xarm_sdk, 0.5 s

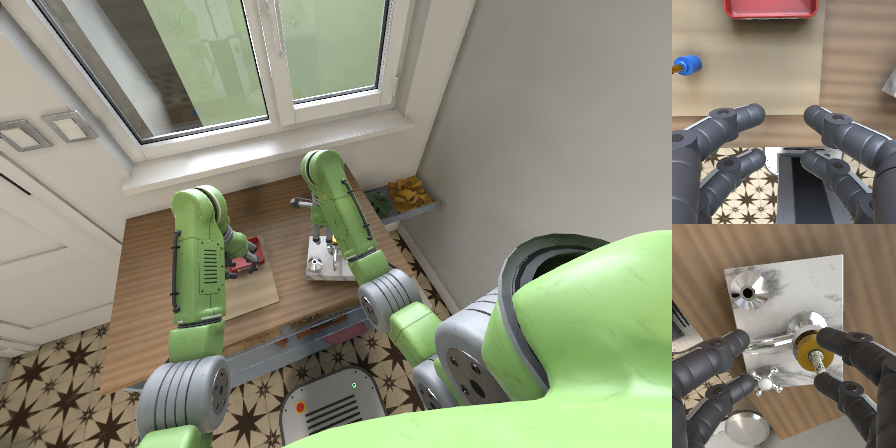R 510 -130 188, 1 1 -100, 91 -42 0, 46, tips 18 -31 147, 18 30 147, -18 30 147, -18 -30 147. L 474 125 191, 0 0 -100, 0 -100 0, 26, tips 18 21 147, 18 -21 147, -18 -21 147, -18 21 147. Base. Camera 102 -23 803, 56 -19 -80, -32 -95 0
right.set_servo_cartesian([510.3, -129.8, 188.0, 179.9, -0.5, 64.9])
right.set_gripper_position(307)
right.move_thumb(18.4, -31.1, 146.8)
right.move_index(18.4, 30.5, 147.1)
right.move_middle(-18.4, 30.2, 146.8)
right.move_ring(-18.4, -30.3, 146.8)
left.set_servo_cartesian([474.3, 124.7, 190.9, 179.9, -0.1, 0.0])
left.set_gripper_position(174)
left.move_thumb(18.4, 20.8, 146.6)
left.move_index(18.4, -21.0, 146.5)
left.move_middle(-18.4, -21.0, 146.5)
left.move_ring(-18.4, 21.0, 146.5)
base.move(0.0, 0.0, 0.0)

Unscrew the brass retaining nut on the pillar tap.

right.set_servo_cartesian([528.9, -169.9, 177.5, 180.3, -0.1, 57.0])
right.set_gripper_position(312)
right.move_thumb(18.5, -31.3, 147.0)
right.move_index(18.4, 31.3, 147.2)
right.move_middle(-18.4, 31.0, 147.0)
right.move_ring(-18.4, -31.1, 147.0)
left.set_servo_cartesian([474.7, 124.1, 190.8, 179.9, -0.1, 0.0])
left.set_gripper_position(172)
left.move_thumb(18.4, 21.1, 147.0)
left.move_index(18.4, -20.6, 146.9)
left.move_middle(-18.4, -20.6, 146.9)
left.move_ring(-18.4, 20.6, 146.9)
base.move(0.1, -0.1, 0.0)
